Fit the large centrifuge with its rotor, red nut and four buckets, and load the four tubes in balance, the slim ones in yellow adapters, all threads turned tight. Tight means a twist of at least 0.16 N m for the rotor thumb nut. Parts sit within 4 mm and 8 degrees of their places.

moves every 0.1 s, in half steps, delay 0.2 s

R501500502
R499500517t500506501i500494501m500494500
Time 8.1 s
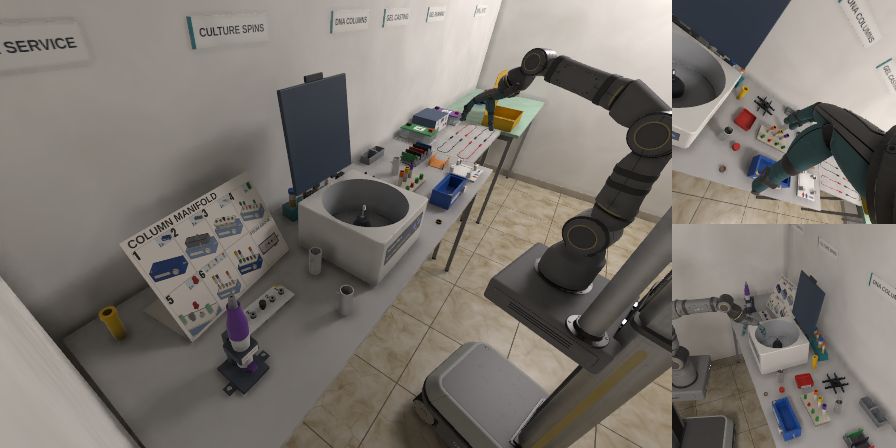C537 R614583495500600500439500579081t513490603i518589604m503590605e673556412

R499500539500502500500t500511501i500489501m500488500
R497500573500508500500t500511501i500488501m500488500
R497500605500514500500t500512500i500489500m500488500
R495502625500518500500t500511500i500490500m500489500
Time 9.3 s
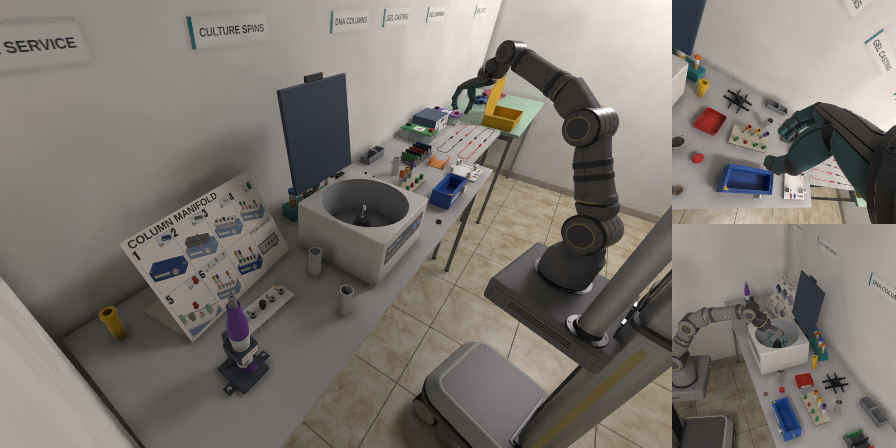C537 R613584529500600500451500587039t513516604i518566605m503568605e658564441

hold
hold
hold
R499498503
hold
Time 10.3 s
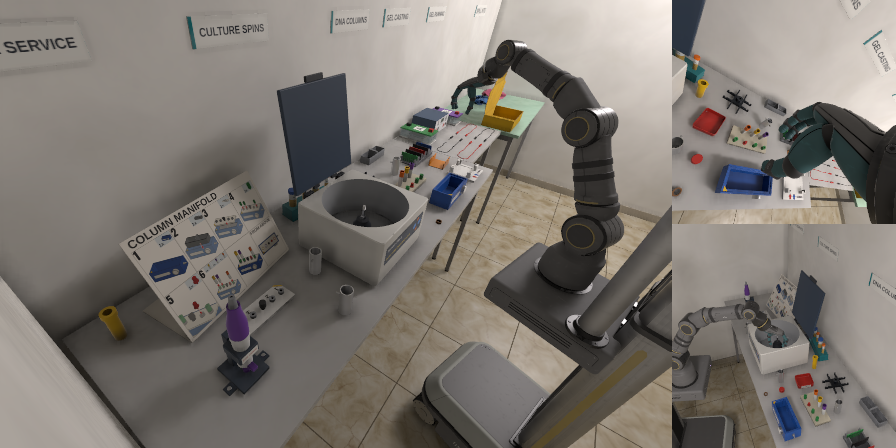C537 R613583529500600500451500587045t513510604i518569605m503568605e658564441

B527493520
B541490530
B553487539
B560486545
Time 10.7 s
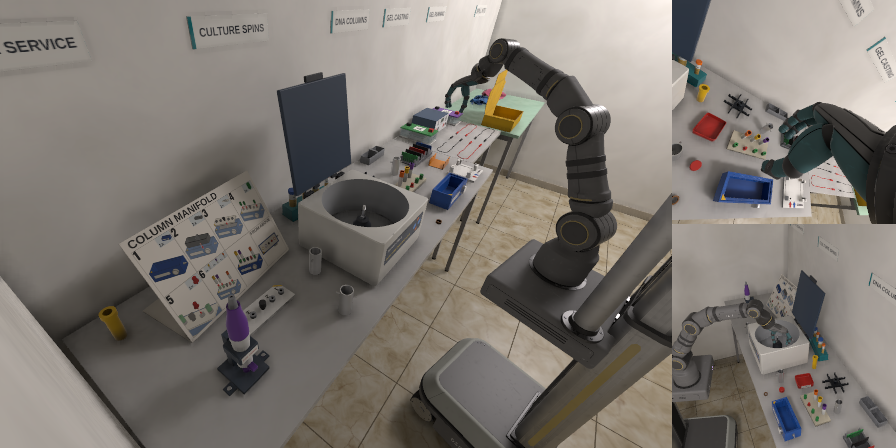C537 R606583533500600500448500585045t513510604i518569605m503568605e655564445

B564486548
B565486548
B563486546
B557487542
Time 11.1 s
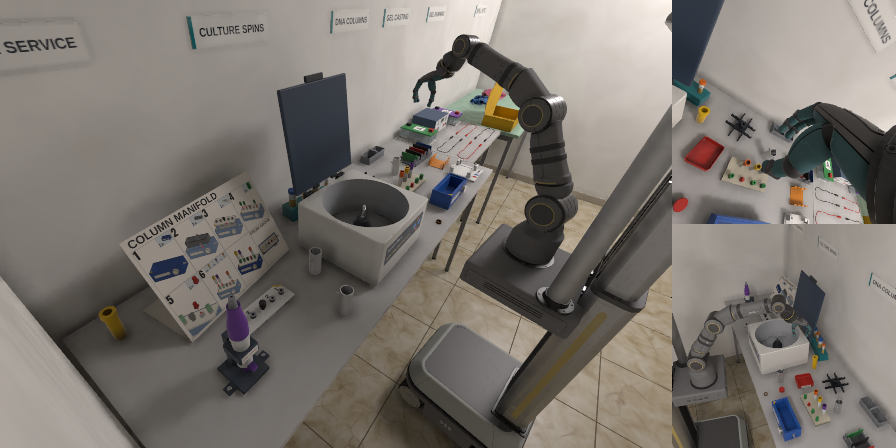C537 R579583545500600500437500578045t513510604i518569605m503568605e640564463

B547489535
B535492526
B521495516
hold
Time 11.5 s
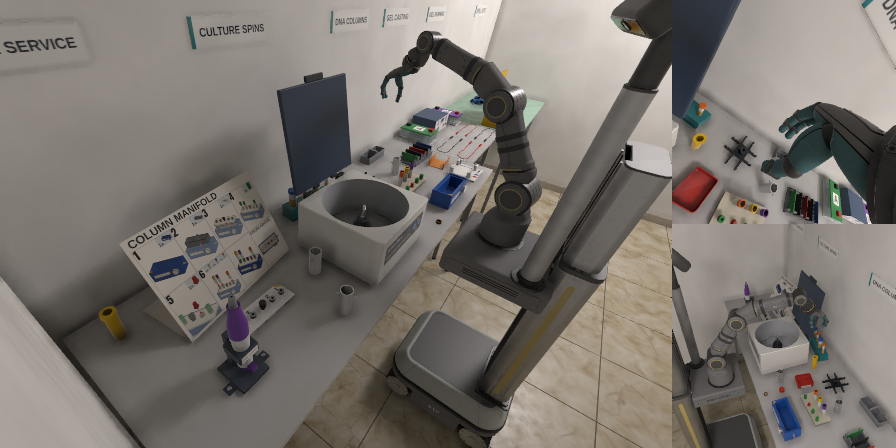C537 R553584553500600500429500571046t513510604i518569605m503568605e622564479

hold
hold
hold
hold
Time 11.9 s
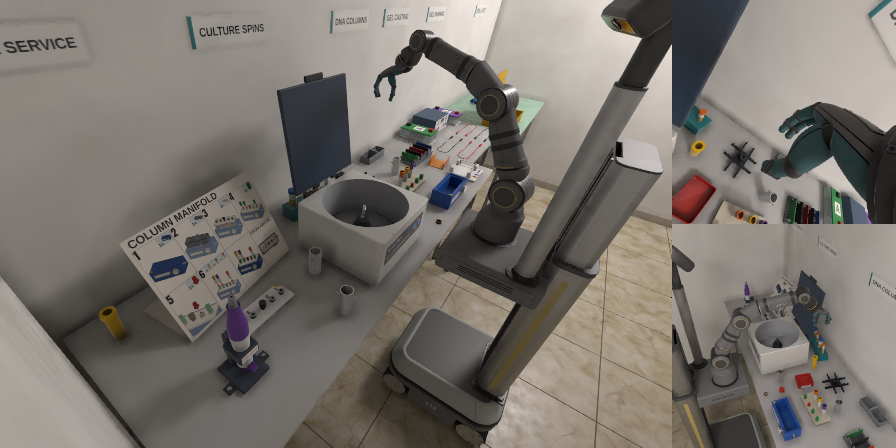C537 R550583553500600500428500569046t513510604i518569605m503568605e618564482

R497518511
R492538523
R487568541500502500500
R482588553500504500500
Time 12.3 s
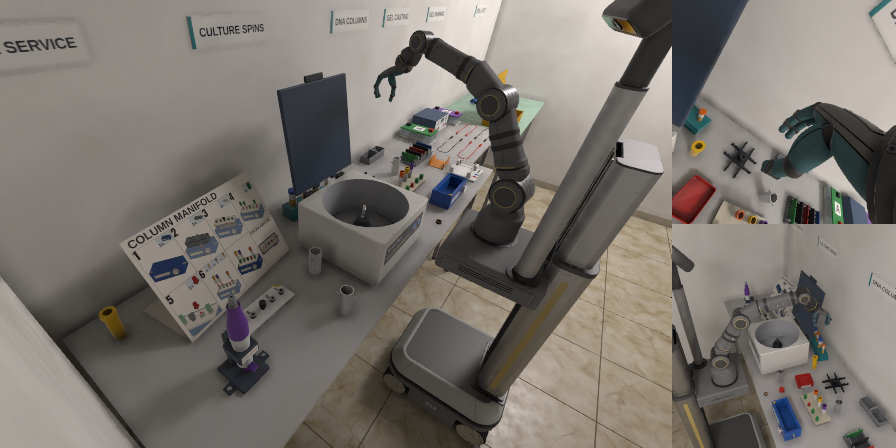C537 R549584554500600500428500569046t513510604i518569605m503568605e618564482

R480602560500506500500
R479608563500506500500
R479610564500506500500
R479610564500506500500
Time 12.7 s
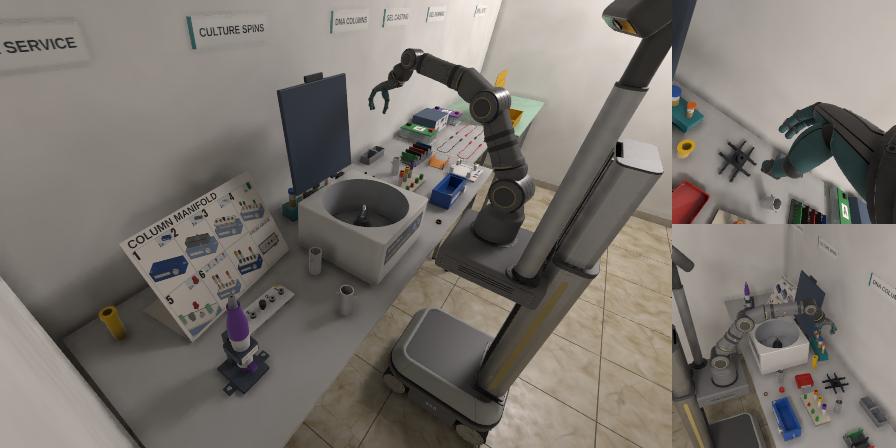C537 R546600563500600500430500571046t513510604i518569605m503568605e615567486

R479610564500506500500
R478612561502506501500
R481614556502508501500
R483616549501508502500
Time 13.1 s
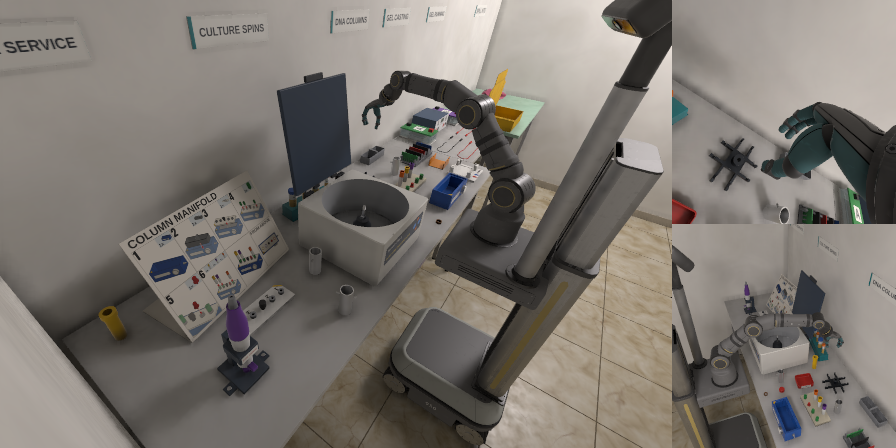C537 R542619574500600499432501573046t513510604i518569605m503568605e610575494

R487620541500508500500
R489624534500506500500
R493626525502506499500
R494624516500506500500
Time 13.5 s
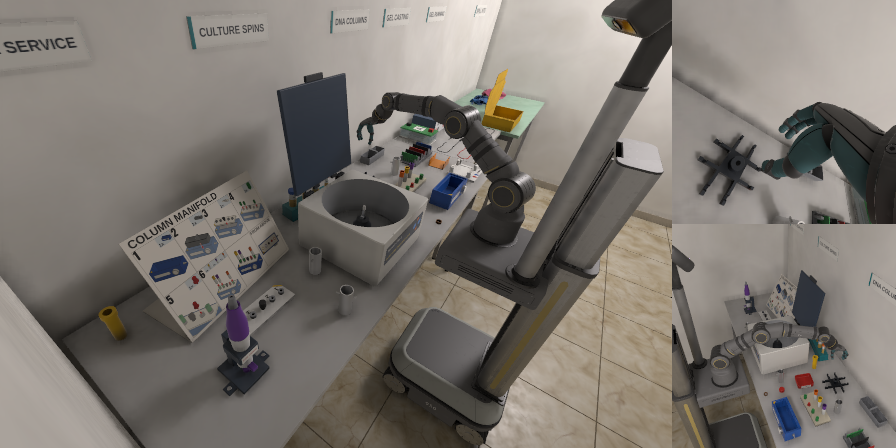C537 R539640583500600499436500577046t513510604i518569605m503568605e605586501

R498622509500506500500
R499616504
R501594502
R500570500
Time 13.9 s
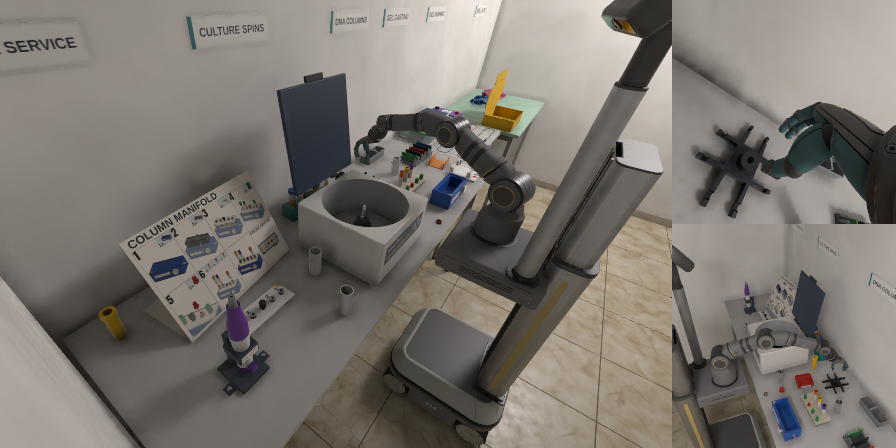C537 R539660585500600499438501579046t513510604i518569605m503568605e602595505

R500538500
hold
hold
R502498499500502500500
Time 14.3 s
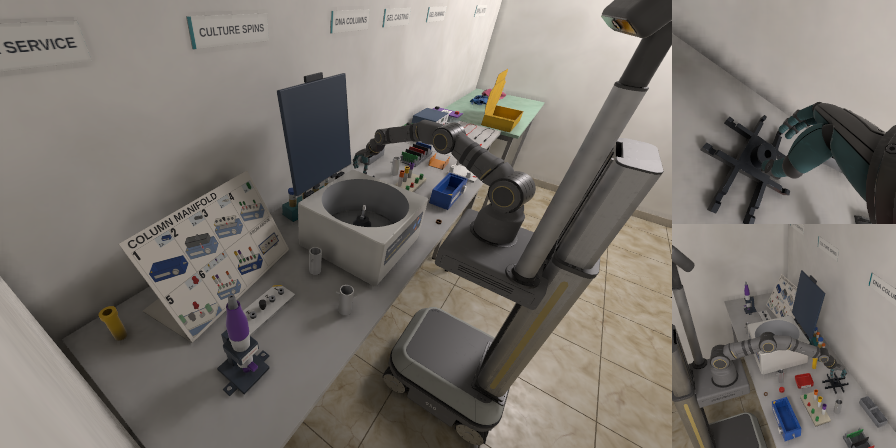C537 R539674586500600500439501579046t513510604i518569605m503568605e600602507

hold
hold
R500498500
R500500500t500501500i500499500m500499500
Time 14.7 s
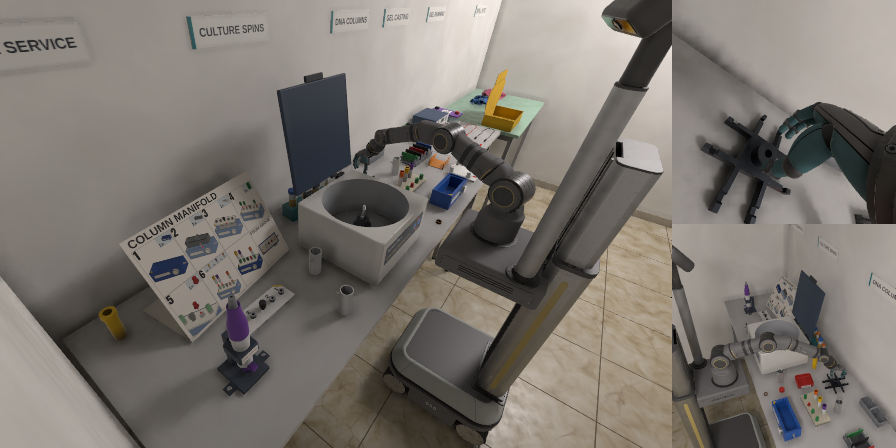C537 R539674586500600500439501579046t513510604i518569605m503568605e600601507

R502512499
R504524501
R504534501
R505536503
R502534501
R502526501
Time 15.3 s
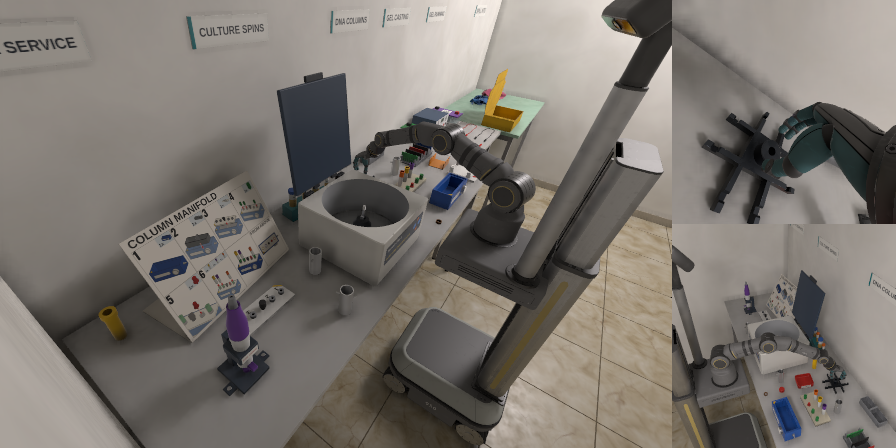C537 R539677586500600500439501580044t513511604i518568605m503568605e600603507

R500516500
hold
hold
hold
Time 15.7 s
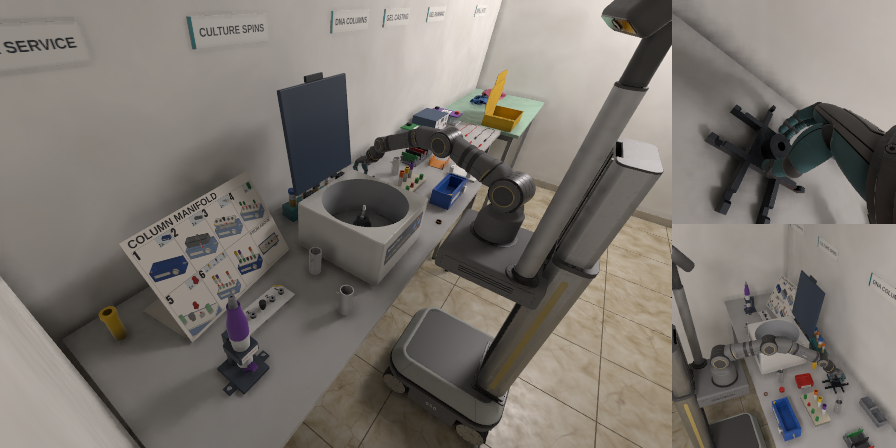C537 R539682586500600499439501580044t513511604i518568605m503568605e600606508

Rt500503500i500497500m500498500
Rt500505500i500495500m500496500
Ri500495500m500495500
Rt500504500i500495500m500496500
Rt500504500i500495500m500496500
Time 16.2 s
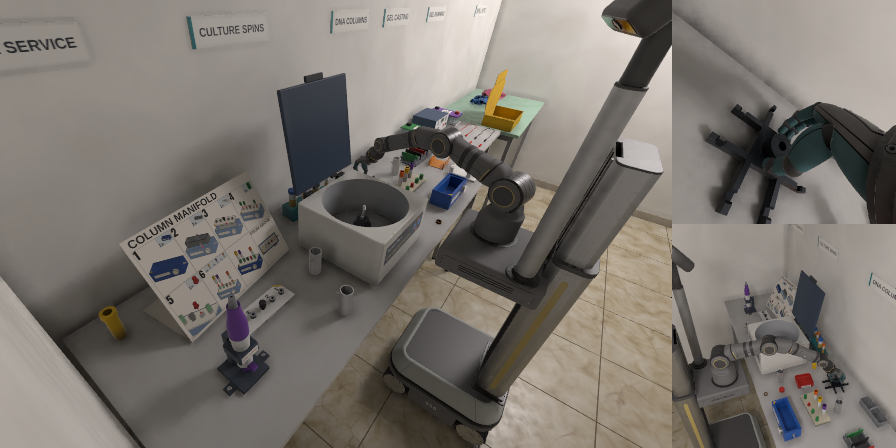C537 R539683586500600500439501580040t513513604i518566605m504566605e600606508

Ri500495500m500496500
Rt500499500i500495500m500496500
Ri500495500m500496500
Ri500501500m500496500
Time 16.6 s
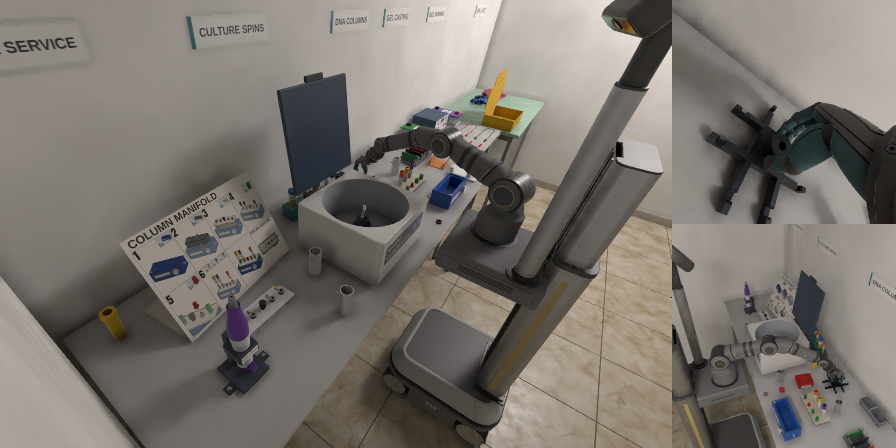C537 R539683586500600500439501580030t513517604i518559605m504560605e600606508

Rt500505499i500497499m500499500
Rt501515497i500493498m500498499
Rt501521495i499487496m500496498
R500494500
R500478500m500494499
R500452500i500488497
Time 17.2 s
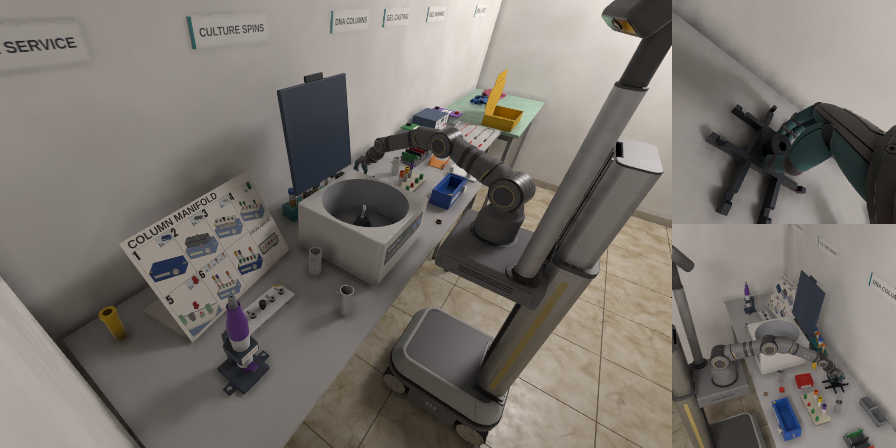C537 R539683586500600500439501579027t513518604i518557605m503558605e600606508

R500418500t502521495i500486496m500493498
R500390500t502523493i500484495m501492497
R500372500500498500500t503526492i499483494m501491496
R502366499
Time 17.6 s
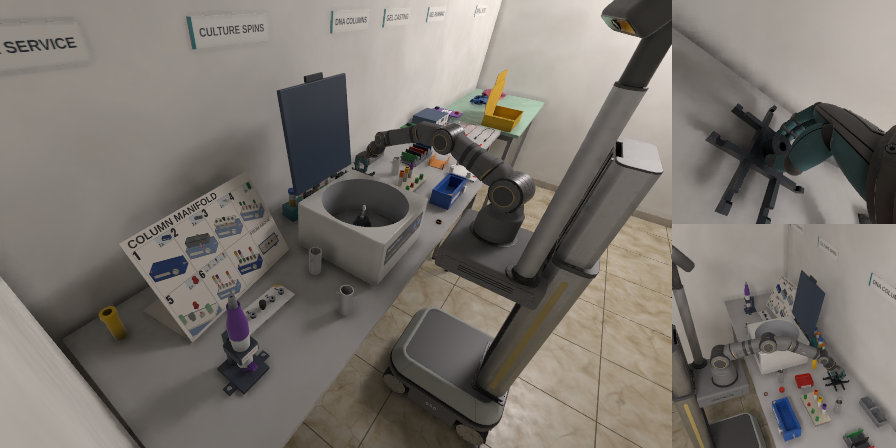C537 R539674586500600500439501579026t513519604i518557605m503558605e600602507

R503366491500496500500
R505368480
R507380452500496500500
R512396428500496500500
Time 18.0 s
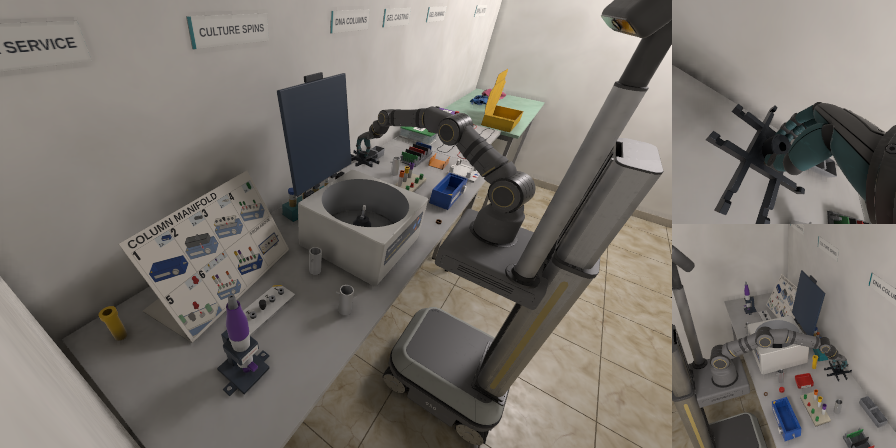C537 R539651585500600500438500579026t513518604i518556605m504558605e603593504

R519424401500496500500
R520450384500496500500
R521476373498496501500
R522490369
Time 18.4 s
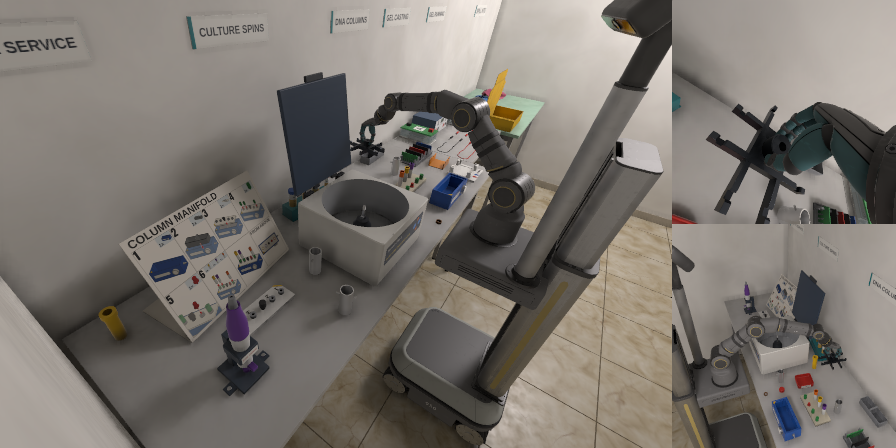C537 R541636575500600500436500577026t513518604i518556605m504558605e607578495

R524498368498496499500
R521500367499496498500
R519500367499496498500
R513500367498496501500
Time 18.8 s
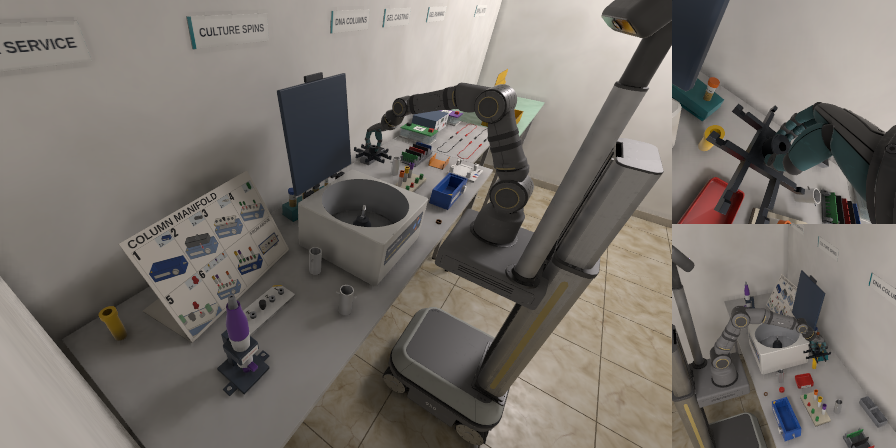C537 R545633552500600500435500576026t513518604i518556605m504558605e615564479

R505500367498496499500
R496500368498496499500
R486500367499496498500
R478498369500496500500
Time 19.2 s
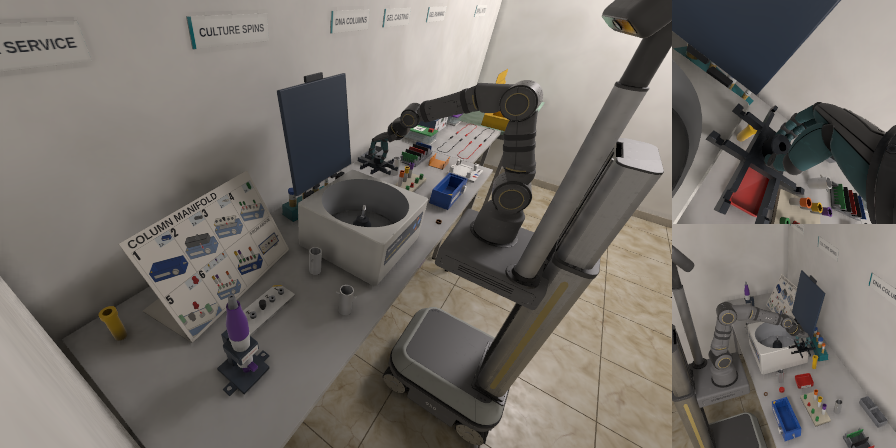C537 R547633526500600500433500574026t513518604i518556605m504558605e625558467

R468498372498496501500
R463498373498496501500
R457500375498496499500
R453500376
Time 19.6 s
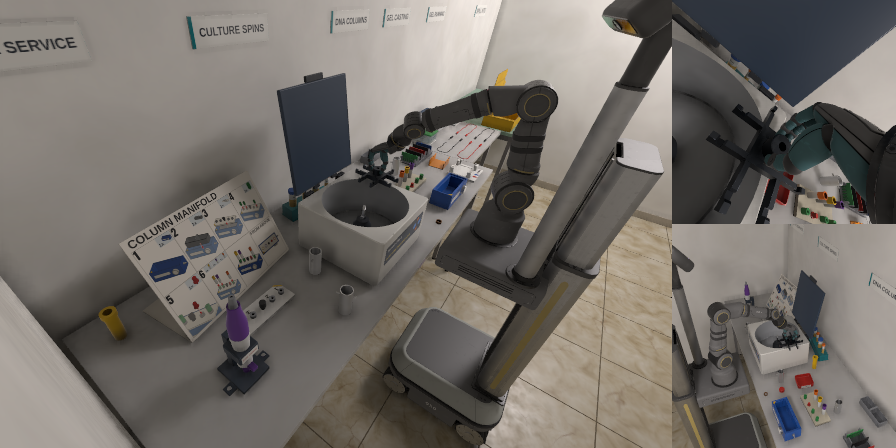C537 R543633503500600500431500572026t513518604i518556605m504558605e632556462

R453506383
R458514393500498500500
R472528425
R486538460
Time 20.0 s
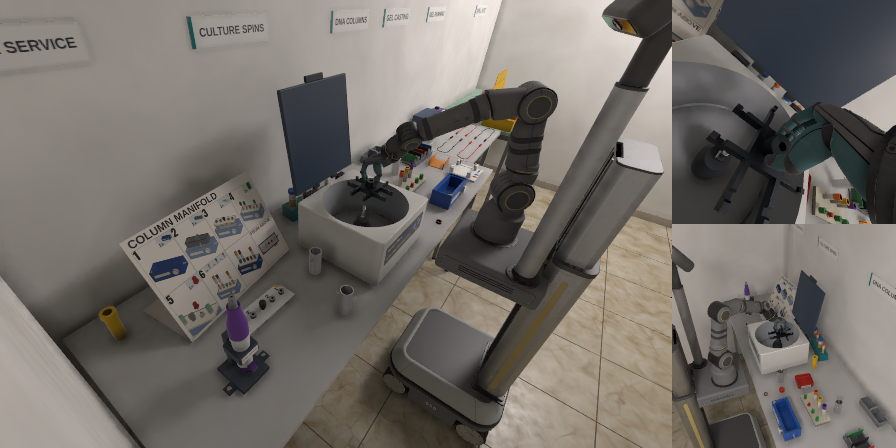C537 R535633482501600500430501571026t513518604i518556605m504558605e629557460

R495532489498498501500
hold
R501502502
hold
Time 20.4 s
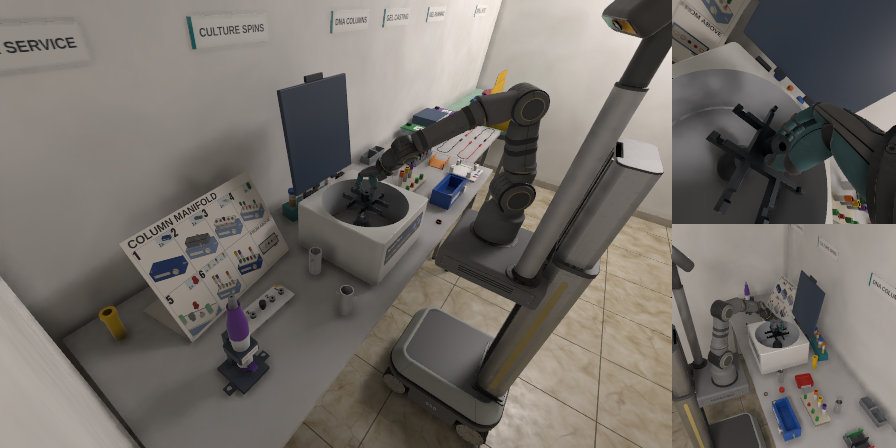C537 R532639474500600500429501571026t513518604i518556605m504558605e624558459

Rt501526491m500492497
R501498502
R499506502
R497512503499498498500
R497518503501496498500
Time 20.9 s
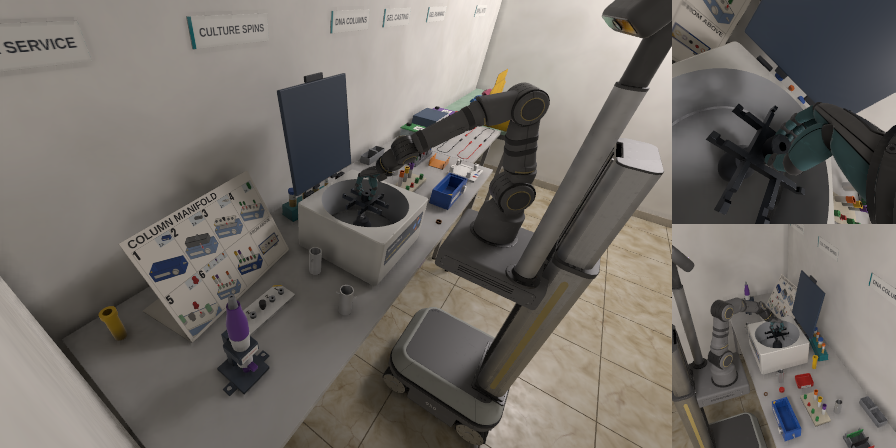C537 R533639474500600499429501570026t513519604i518556605m504558605e624558459

R499520502
R501522502501498498500
R501524502
R501526502
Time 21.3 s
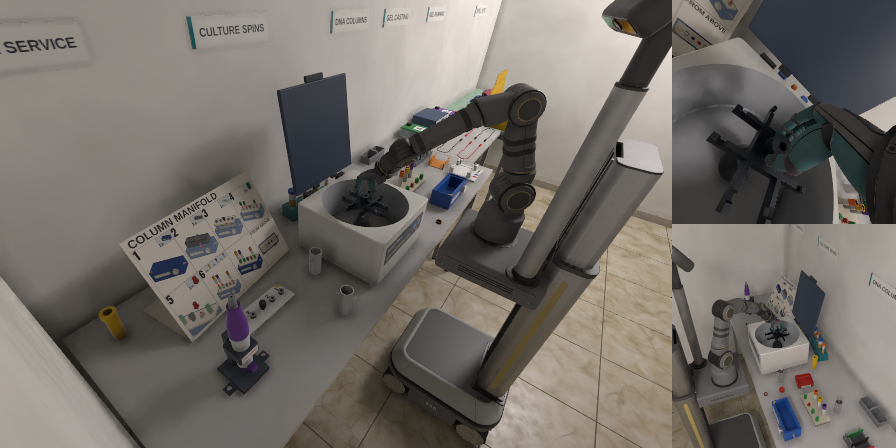C537 R532642474501600500428501570026t513519604i518556605m503558605e622558459

R501530502
R501532502
R501532502
R501532502
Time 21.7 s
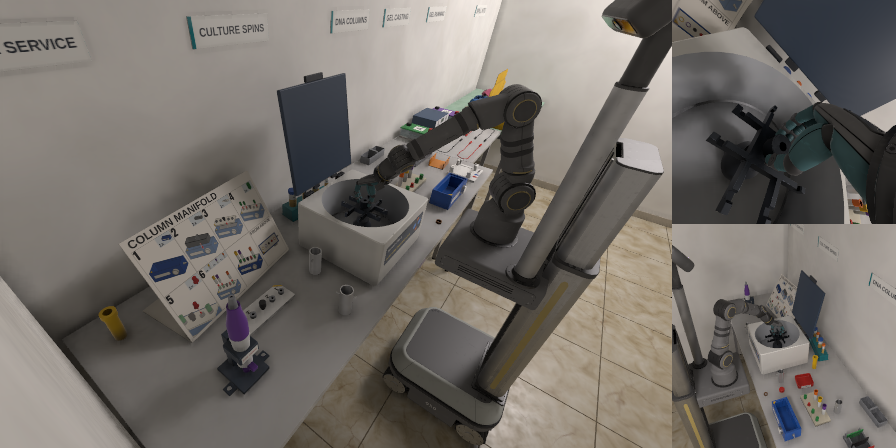C537 R532647474502600500428502569026t513519604i518556605m503558605e619559459

R501528502
R501524502
R501518502
R501510502
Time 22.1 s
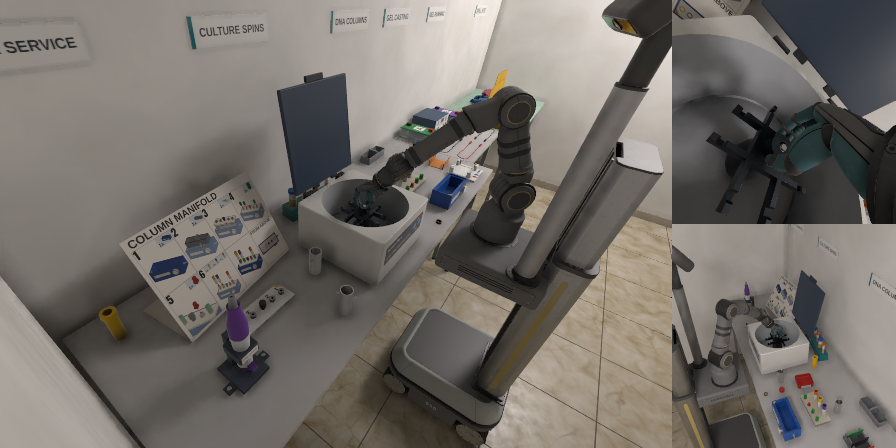C537 R532653474502600500428502569026t513519604i518556605m503558605e616560459

hold
hold
hold
hold
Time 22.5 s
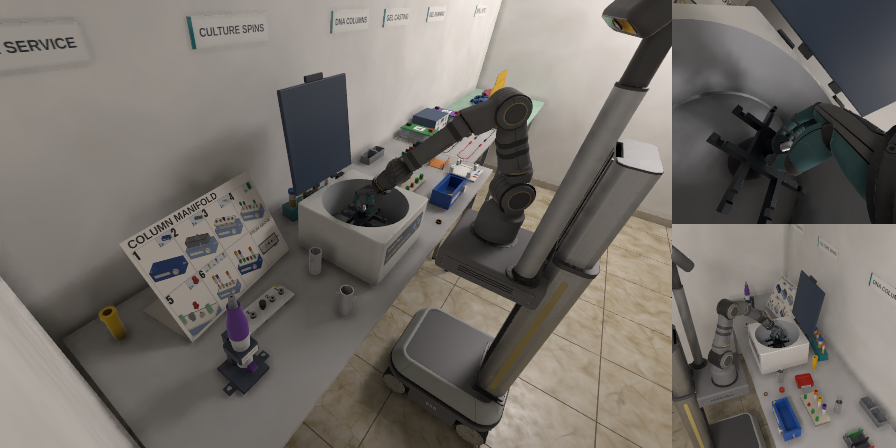C537 R532656474502600500428502569026t513519604i518556605m503558605e614561458

R501498502501502502500
hold
R500498500499504502500
hold
hold
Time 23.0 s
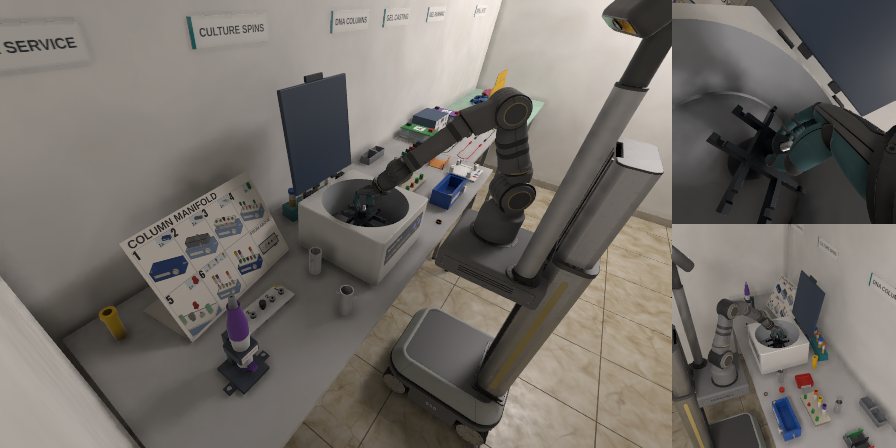C537 R532656474502600500428501569026t513519604i518556605m503558605e614561458

R501496502500500500500
hold
hold
R501500502t502520495i500487497m500493498
Rt501507499i500496499m500498499
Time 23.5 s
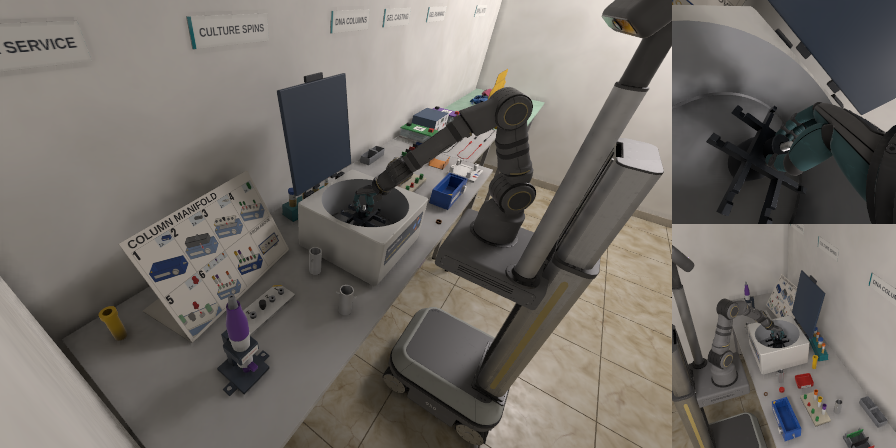C537 R532656474501600500429501571026t512519604i518556605m503558605e614561458

Rt500499500i500501500m500501500
R500500500t500499500m500501500
Rt500499500i500502500m500502500
Rt500498500i500502500m500502500
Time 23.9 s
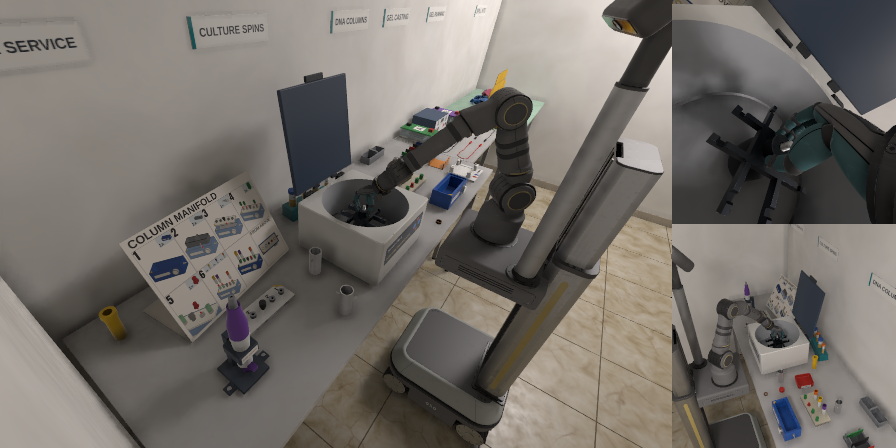C537 R532656474501600500429501570029t512517605i518558605m503559605e614561458

Rt500495500i500506500m500506500
Rt500492500i500509500m500509500
Rt501494500i500508500m500507500
hold
hold
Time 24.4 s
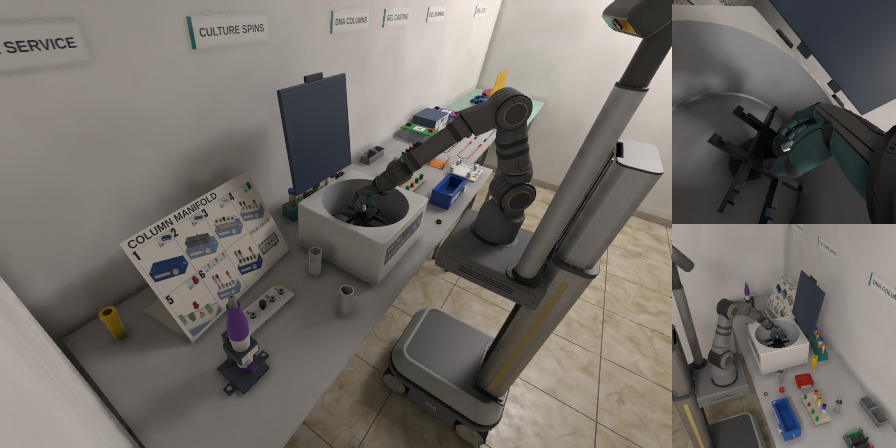C537 R532656474501600500429501570042t512511605i518565605m503567605e614561458

Ri500501500
Rt500501500
R501498502
R501494502
R501484502
R501470504
R503448503500494500500
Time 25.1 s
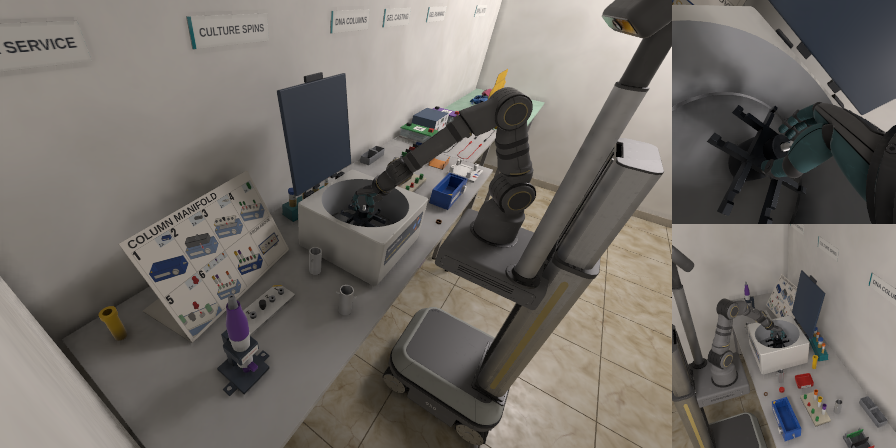C537 R532656474501600500429501570046t513510605i518568605m503569605e614561458

R506432507500488500500
R511432509500476500500
R517444516500464500500
R520460519500456500500
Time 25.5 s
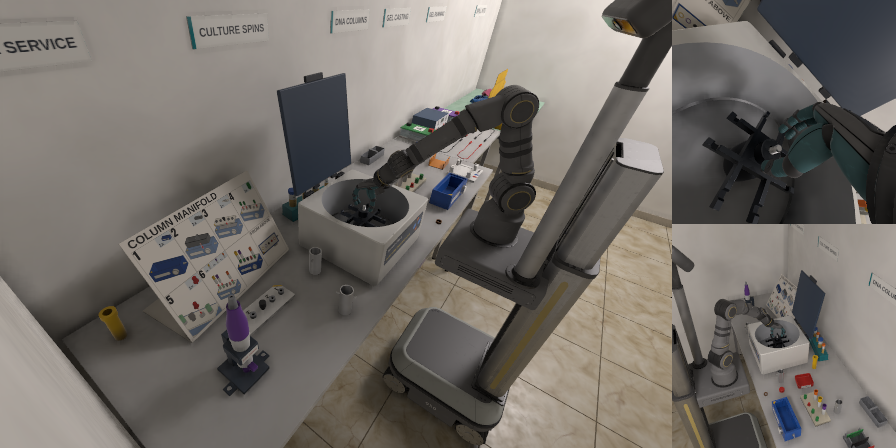C537 R532649474501600500427501568046t513510605i518568605m503569605e619559459

R525472520500452500500
R525482522500452500500
R528488523500452500500
R528492525500452500500
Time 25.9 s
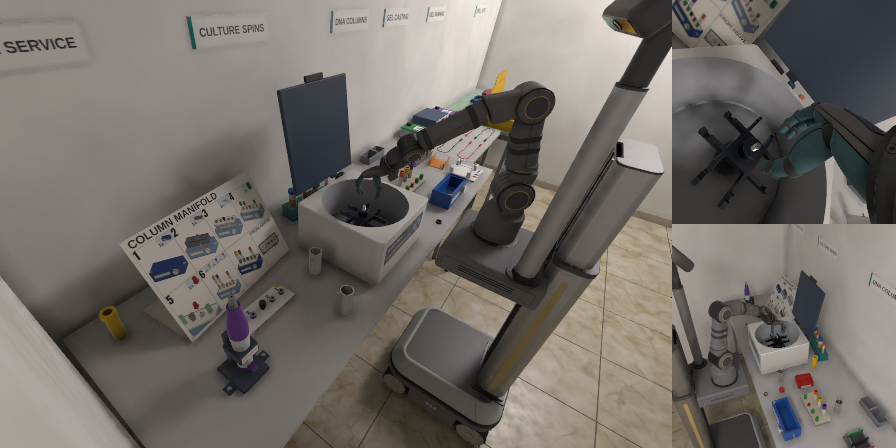C537 R536640477501600500413501550046t513510605i518568605m503569605e628557460

R528494525500452500500
R530496524500452500500
R528498525500452500500
R530498524500452500500
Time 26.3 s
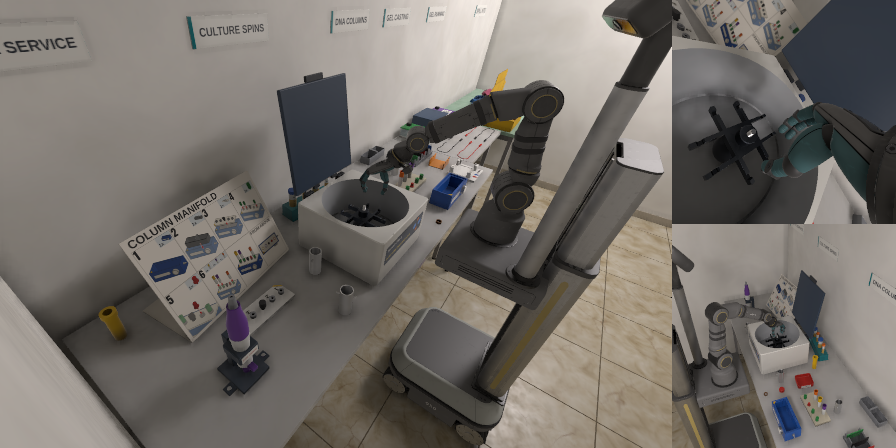C537 R541639481501600500403501523046t513510605i518568605m503569605e634556460

R528500525498452501500
R528498525499452502500
R528500525501452502500
R528500525500452500500
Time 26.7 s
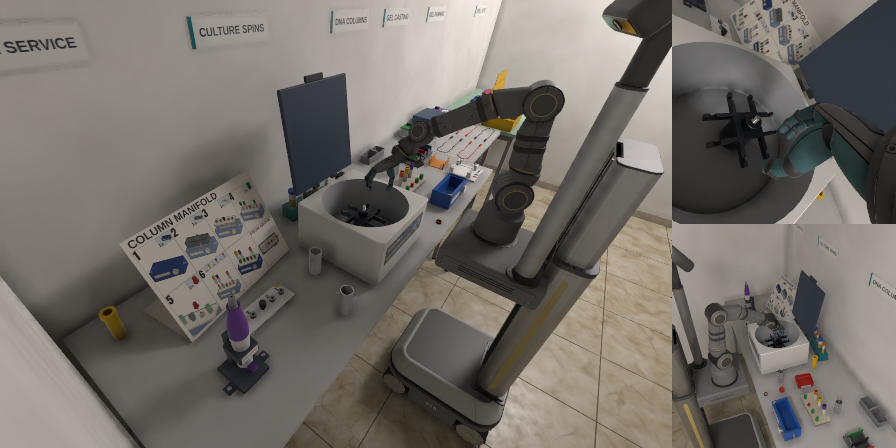C537 R546639485501600500400501495046t513510605i518568605m503569605e635556461

R530500524500452500500
R530500524500452500500
R530500524500452500500
R530500524500452500500
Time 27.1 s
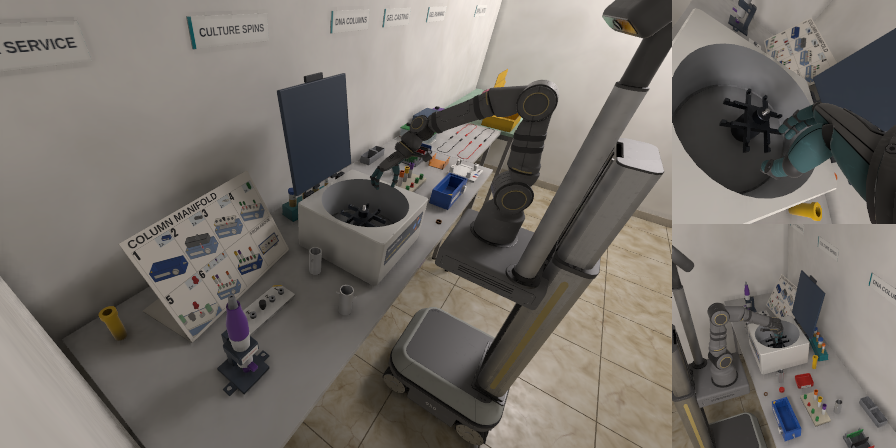C537 R550639488500600500405500470046t513510605i518568605m503569605e633556463

R528500525500452500500
R528500525500452500500
R528500525500454500500
R530500524499454498500
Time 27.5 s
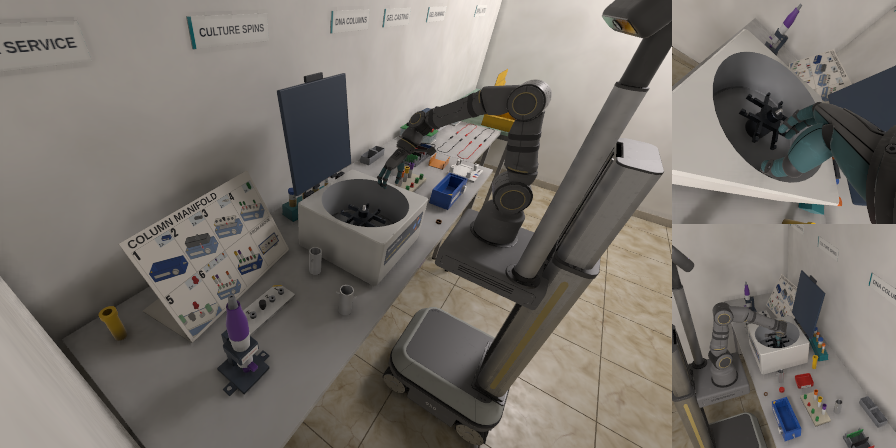C537 R556639493500600500419500441046t513510605i518568605m503569605e629557466

R531500526500454500500
R531500526500452500500
R531500526500454500500
R541500532499454498500
